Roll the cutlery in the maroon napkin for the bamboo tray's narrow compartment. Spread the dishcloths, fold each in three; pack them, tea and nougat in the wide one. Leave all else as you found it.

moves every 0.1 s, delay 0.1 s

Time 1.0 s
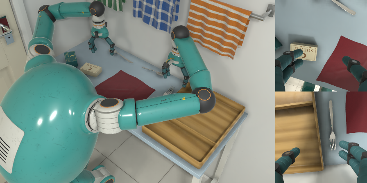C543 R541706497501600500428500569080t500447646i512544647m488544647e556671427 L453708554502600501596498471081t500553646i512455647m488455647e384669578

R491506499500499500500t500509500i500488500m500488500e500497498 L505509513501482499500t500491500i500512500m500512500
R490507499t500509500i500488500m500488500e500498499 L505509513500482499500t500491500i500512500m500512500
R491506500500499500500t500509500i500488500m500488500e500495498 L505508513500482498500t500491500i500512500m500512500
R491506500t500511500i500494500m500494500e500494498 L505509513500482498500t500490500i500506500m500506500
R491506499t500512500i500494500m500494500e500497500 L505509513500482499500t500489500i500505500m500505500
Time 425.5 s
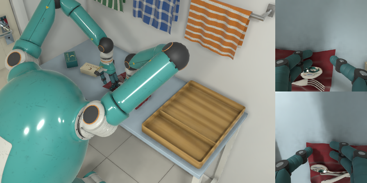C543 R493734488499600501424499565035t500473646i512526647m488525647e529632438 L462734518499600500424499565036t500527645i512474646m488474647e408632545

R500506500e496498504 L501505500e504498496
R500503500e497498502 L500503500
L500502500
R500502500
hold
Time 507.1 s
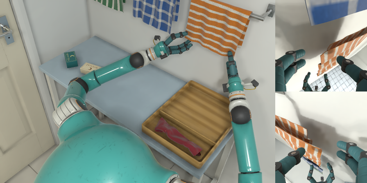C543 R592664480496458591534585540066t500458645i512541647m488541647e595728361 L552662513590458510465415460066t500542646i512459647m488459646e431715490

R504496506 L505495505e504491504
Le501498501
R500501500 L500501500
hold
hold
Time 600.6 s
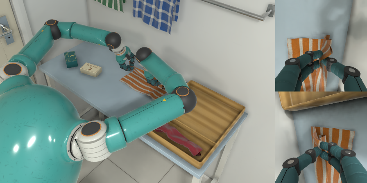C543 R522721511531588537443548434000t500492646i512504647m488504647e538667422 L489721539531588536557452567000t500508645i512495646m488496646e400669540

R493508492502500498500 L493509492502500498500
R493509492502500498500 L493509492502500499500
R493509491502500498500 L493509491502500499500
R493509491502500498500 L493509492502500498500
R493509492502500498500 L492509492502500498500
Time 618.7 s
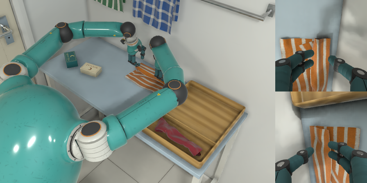C543 R533718523523594527439535429029t500476645i512522647m488522647e532668433 L500719551523594526561466571029t500524646i512477647m488477646e413669535

R481499477490500508500 L481500477490500509500
R480501477490500509500e502496496 L481501477490500508500
R483506480491500508500 L484506481491500507500
R488511485492500506500 L487512486493500507500
R492515490494500505500 L492514490494500506500
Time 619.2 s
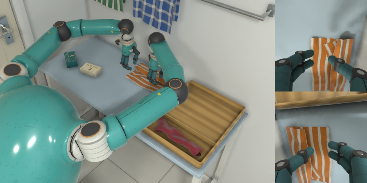C543 R522718511508599510436513424029t500476645i512522647m488522647e533667432 L490719539508599509564488575029t500524646i512477647m488477646e411669536

R495514494496500504500 L495513493496500504500
R497508497 L497508497498500502500
R499502499499500501500
hold
hold
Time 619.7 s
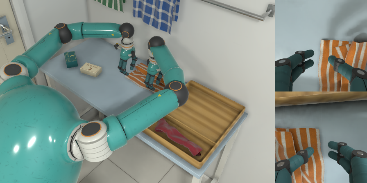C543 R519723508502600503435504424029t500476645i512522647m488522647e533670432 L487724535502600503565496576029t500524646i512477647m488477646e412671536

R502502503t500498500i500502500m500502500 L505501500t500502500i500498500m500498500
R504504507499500500500 L510503501499500500500
R506507511499500501500 L513506501
R506508513499500501500 L514508501499500501500
R506510511499500501500 L514510501498500501500
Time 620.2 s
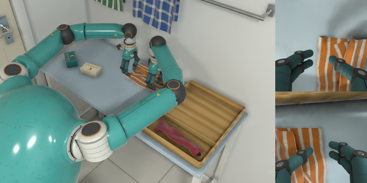C543 R521725511501600502435502424033t500474645i512524647m488524647e531671435 L491725536502600502565497576033t500525646i512476647m488475646e415672534

R505511510499500501500 L513511501
R504512508 L510513502499500501500
R504513507 L508513502
R503513505500501500500 L505514501
R501512502 L503513500
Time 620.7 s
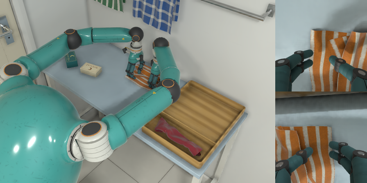C543 R524731516500600500435500424033t500474645i512524647m488524647e527674440 L497732536500600499565501576033t500525646i512475647m488475646e423676529

R500510501 L501510500
R500507500 L501507500
R500504500 L500504500
hold
hold
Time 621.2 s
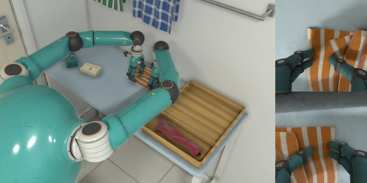C543 R524736516500600500435500424033t500474645i512524646m488524647e526677441 L498736536500600499565501576033t500525646i512475647m488475646e424678529

Rt500504500i500496500m500496500 Lt500495500i500504500m500504500
Rm500495500 L500502501i500505500
R501503500t500505500i500495500 L500503501t500494500m500504500
Rt500505500i500495500m500495500 Lt500494500i500505500m500504500
Rm500495500 Lt500494500i500504500m500504500
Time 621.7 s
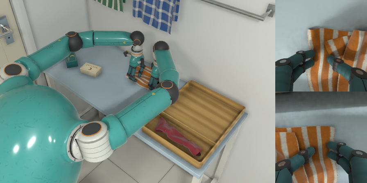C543 R524736516500600500435500424025t500479645i512520646m488520646e526677441 L498736536500600500565500576024t500521646i512480646m488479646e424678529

Rt500505500i500496500 L500504500t500495500i500504500m500504500
R500504500t500505500i500496500m500496500 Lt500495500i500504500m500504500
Ri500496500m500496500 Lt500495500i500504500m500504500
Rt500505500i500496500m500496500 Lt500495500i500504500m500504500
R501504500t500505500i500496500m500496500 Lt500495500i500504500m500504500
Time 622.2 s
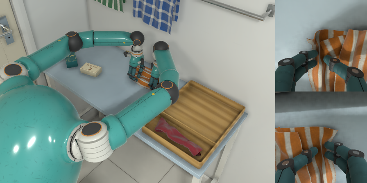C543 R524736516500600500435500424013t500485645i512514646m488514646e526677441 L498736536500600500565500576011t500513646i512485646m488484646e424678529

Rm500496500 Lt500495500i500504500m500504500
Rt500505500i500496501m500496501 Lt500495500i500504500m500504500
Rt500505500m500496501 Lt500499500i500504500m500505500
Rt500505500i500496500m500496500 L499504500i500504500
Rt500506500i500495500m500495500 Li500505500m500506499
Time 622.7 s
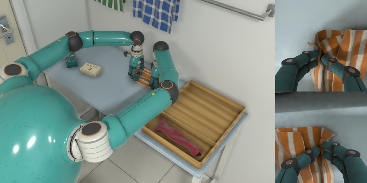C543 R524736516500600500435500424002t500490646i512510647m488509647e526677441 L498736536500600500565500576004t500510646i512490647m488488647e424678529

Rt500506500i500495500m500495500 Li500505500
Rt500501499i500495500m500494500 Li500505500m500501500
R500505500i500494499m500499499 L500504501i500506500
R501505500i500493499 Li500506500
R501504500t500508497i500497498m500496498 Lt500497499i500502499m500502499
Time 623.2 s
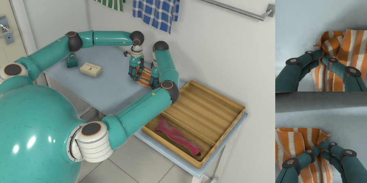C543 R524736516500600500435500424000t500490646i512505647m488507647e526677441 L498736536500600499565500576002t500511646i512495647m488489647e424678529

Rt500511497i500496498m500493498 Lt500493497i500503498m500505498
Rt500513495i500495497m500491497 L500503501t500490496i500505497m500508497
R501504500 Lt500490496i500506497
L499503500
hold
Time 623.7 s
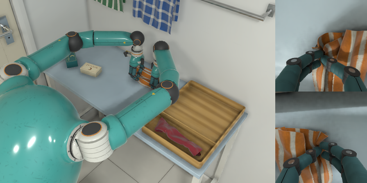C543 R524736516500600500435500424000t500492646i512505647m488507647e526677441 L498736536500600499565500576000t500508645i512496646m488493645e424678529

L499504500
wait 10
R500497499t500514493i500491496m500489495 L499497500t500489495i500508497m500507498
R499489498499499499500t500515493m500488495 L499488500500500500500t500488494i500509496m500507497
R498478497502499498500i500490496 L498477500502500498500t500488494m500507497
R497472496506500497500 L498471499504500495500t500488494
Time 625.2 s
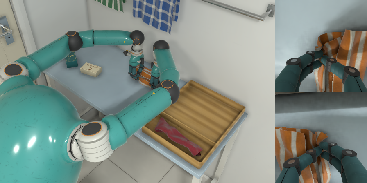C543 R524734516500600500435500424000t500493646i512505646m488506647e527676441 L498734536500600500565500576000t500508645i512496646m488494645e423677529

R497470496509500495500 L498469498506500492500
R497470497510499495500i500490495 L498471498506501491500
R498471497510499495500 L497471498506501491500
R498472497510499495500 L497471498507500490500
R498474498510500495500 L498474497506500491500
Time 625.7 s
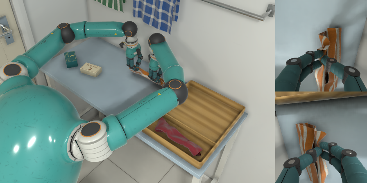C543 R522718515509598516437518425000t500493646i512505647m488505647e533667432 L497718536515598510565483574000t500507645i512496646m488495645e414669534

R499478499509500496500 L498477497505501492500
R500483499506499497500 L498482498504500494500
R500488499504499498500 L498488499503500496500
R500494500503500499500
R500498500
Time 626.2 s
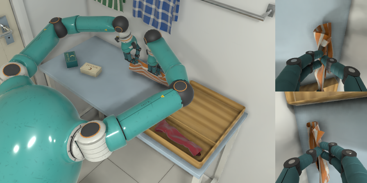C543 R522706514515594530439533428000t500494646i512505647m488505647e536662425 L496706535528594519561467572000t500507645i512496646m488495645e407664536

L500500500500500500500
L500500500
hold
hold
hold
R499492499503499499500 L499491499502501497500
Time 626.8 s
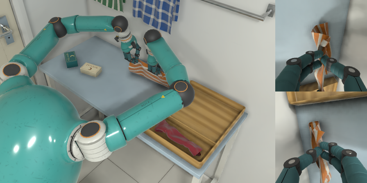C543 R522706514516594531439534428000t500494646i512505647m488505647e536662425 L496706535528594520561466571000t500507645i512496646m488495645e407664537

R498482498506499497500 L499482499504501494500
R498472496510498496500 L498472498505502491500
R497466496512497496500e506486480 L497466497506503489500
R498464497513498495500 L497464497507503488500
R498464497513498495500 L498463498507503487500
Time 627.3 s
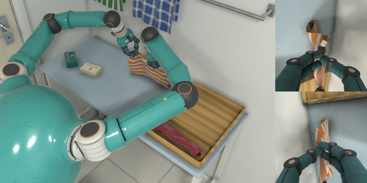C543 R521692513520586547444549433000t500494646i512505647m488505647e538658418 L495692534543586527557451566000t500507645i512496646m488495645e401660538

R499465497513497495500 L498465499507503488500
R499464499513497495500 L499464499507503488500
R500464499512497495500 L499464499507503488500e485489500
R500464500512497495500 L499464500507503489500
R500464500512496494500 L500464501508503490500
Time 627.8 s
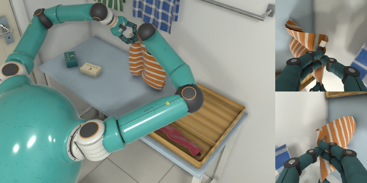C543 R520672512525570567453569445000t500494646i512505647m488505647e540653410 L495672534563569534547430554000t500507645i512496646m488495645e392655539

R501465500511496494500e500491488 L500465501507503490500
R502468501510497495500 L500467501506503490500
R501471501509497496500 L500471501506503491500
R501477501507498497500 L501477501505503493500
R502484501505499497500 L501484502504502496500
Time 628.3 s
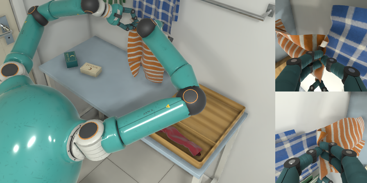C543 R521654513526553581464583457000t500494646i512505647m488505647e540649404 L495654534576552538536417542000t500507645i512496646m488495645e387651538

R501492501 L501492501502501498500
hold
R500500500
hold
hold
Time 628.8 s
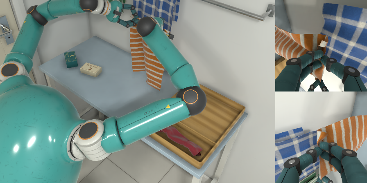C543 R521650513526550582466585459000t500494646i512505647m488505647e540649404 L496651534578549538534415540000t500507645i512496646m488495645e387651538

hold
hold
hold
hold
hold
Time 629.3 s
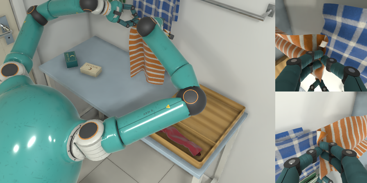C543 R521651513526550582466585459000t500494646i512505647m488505647e540649404 L496651534578549538534415540000t500507645i512496646m488495645e387651538

hold
hold
hold
hold
hold
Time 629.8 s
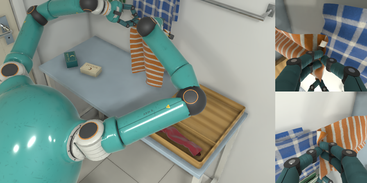C543 R521651513526550582466585459000t500494646i512505647m488505647e540649404 L496651534578549538534415540000t500507645i512496646m488495645e387651538

hold
hold
hold
hold
hold
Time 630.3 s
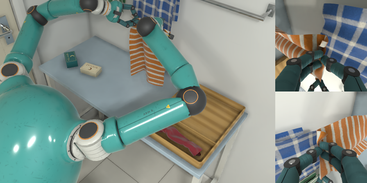C543 R521651513526550582466585459000t500494646i512505647m488505647e540649404 L496651534578549538534415540000t500507645i512496646m488495645e387651538

hold
hold
hold
hold
hold
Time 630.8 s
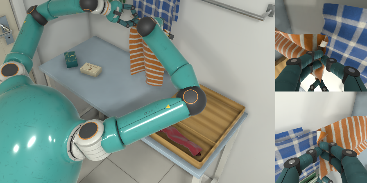C543 R521651513526550582466585459000t500494646i512505647m488505647e540649404 L496651534578549538534415540000t500507645i512496646m488495645e387651538

hold
hold
hold
hold
hold
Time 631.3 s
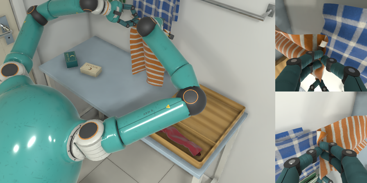C543 R521651513526550582466585459000t500494646i512505647m488505647e540649404 L496651534578549538534415540000t500507645i512496646m488495645e387651538

hold
hold
hold
hold
hold
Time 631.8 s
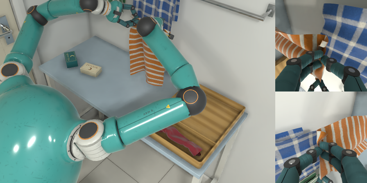C543 R521651513526550582466585459000t500494646i512505647m488505647e540649404 L496651534578549538534415540000t500507645i512496646m488495645e387651538

hold
hold
hold
hold
hold
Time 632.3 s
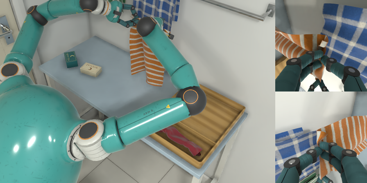C543 R521651513526550582466585459000t500494646i512505647m488505647e540649404 L496651534578549538534415540000t500507645i512496646m488495645e387651538

hold
hold
hold
R502506502 L501506502500499500500
R504514504 L503514505500498501500
R508521509499502500500 L508521509500498502500e505505501
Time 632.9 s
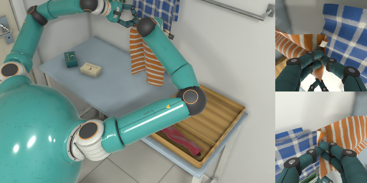C543 R521651513526550582466585459000t500494646i512505647m488505647e540649404 L496652535578549539534415540000t500507645i512496646m488495645e387651538

R511523513498503500500 L512523513500497502500e507506501
R511524515498503500500 L512524515499497503500e509507501
R510524512497503500500 L511524512499497504500
R504523504494503502500 L504524504498497505500
R496525496492503503500 L497524496496497507500
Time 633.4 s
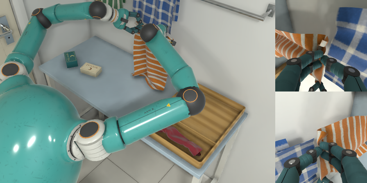C543 R527664520530553579464583458000t500494646i512505647m488505647e541654408 L501664541573554542537417543000t500507645i512496646m488495645e391655539

R489524489491504504500 L491523489494496508500
R487524485490504504500 L488524485494496509500
R486523485491503504500e499499502 L487524484494497509500
R486522486491502504500e499499502 L488523485494498508500
R487521485492502504500e500501501 L488523484495498507500
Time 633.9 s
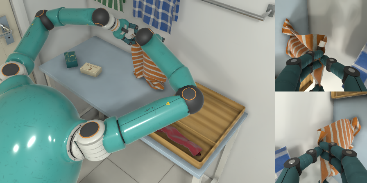C543 R522678514530568567455572448000t500494646i512505647m488505647e540655411 L496678535561568541545428553000t500507645i512496646m488495645e394657539

R486521485492502504500e501502500 L487522484495498507500
R487521484492501504500e500503502 L487521484495499507500
R486521484492501504500e500503502 L487520484495499507500
R486521484493501504500e500502501 L486520484495499507500
R486520485493501505500 L486520483494499507500
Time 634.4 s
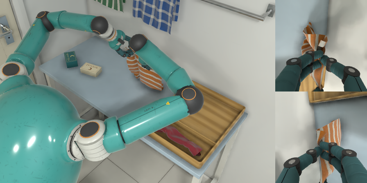C543 R514690505527579555448560439000t500494646i512505647m488505647e540656411 L489690527550579535552440560000t500507645i512496646m488495645e394658539

R486520484492501505500 L487520484494498507500
R486520484492501504500 L487521484494499507500
R486520485492501505500 L487521484494499507500e500503501
R486521485492500506500 L487521484493500507500
R487521484492500506500 L487521484493500507500
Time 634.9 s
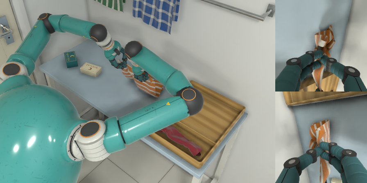C543 R506701496520588543442546433000t500494646i512505646m488505647e541659412 L481702517539588527557454568000t500507645i512496646m488495645e395661540

R487521485492500506500 L487521485493500506500
R487521485492500506500 L487521485493500507500
R487521485492500506500 L487520485492500507500
R487521485492500506500e501506501 L487521484492500507500
R486520485493500506500e501504500 L487521484493500507500
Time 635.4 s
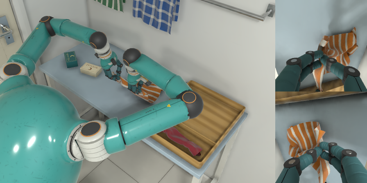C543 R499713487510595529438529427000t500494646i512505646m488505647e541663413 L473714508527595515562471573000t500507645i512496646m488495645e396666540

R486520484493500506500e501509501 L487521484493500507500
R487521484492500506500e501512502 L487521484492500506500
R486521484492500507500e501510501 L486521484492500506500
R486519485493500506500e501510501 L486519485493500506500
R487519485494500505500e501512501 L487518485494500506500
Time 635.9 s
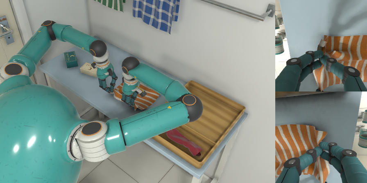C543 R491725478499599515436511424000t500494646i512505646m488505647e542668413 L466725499515599501565490576000t500507645i512496646m488495645e396671541

R489516486495500504500e501510500 L489517486495500504500
R491512489497500503500e501507499 L491513489497500503500
R494509493498500502500e501505499 L493509493498500502500
R497505496 L497504496
hold
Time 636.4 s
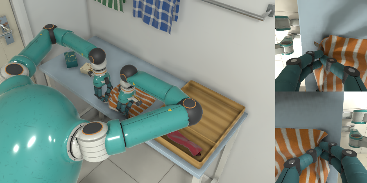C543 R485733471492599507435500424000t500494646i512505646m488505646e543672413 L460733492508599493565500576000t500507645i512496646m488495645e396676541

R500500500
L500500500
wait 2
Rt500514493
Rt500509495i500495497m500495497 Lt500493496i500505497m500502499
Rt500493499i500509500m500509500 Lt500507500i500490500m500489501
Rt500479500i500522500m500522500 Lt500520501i500477501m500478502
Rt500476501i500524501m500524501 Lt500524501i500475501m500477502
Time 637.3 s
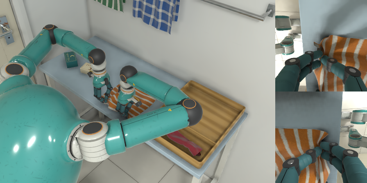C543 R485733471492599507435500424000t500491645i512508646m488508646e543673413 L460734492508599493565501576001t500510644i512493646m488490645e396676541

Rt500482500 Lm500484501
Lt500508500
hold
Rt500499500
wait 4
R500492500499500499500 L500492500501500501500
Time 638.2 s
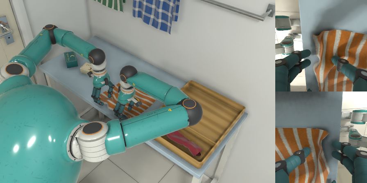C543 R485733471492599507435500424044t500469645i512530647m488530647e543673413 L460734492508599493565501576044t500531646i512470647m488470647e396676541

R501484500 L500484501502500501500
R504482501498501498500 L500482504502500502500
R507484502497501497500 L501485507502500503500
R514489508497500497500 L507489516503500503500
R522493515497500497500 L512493524503500503500
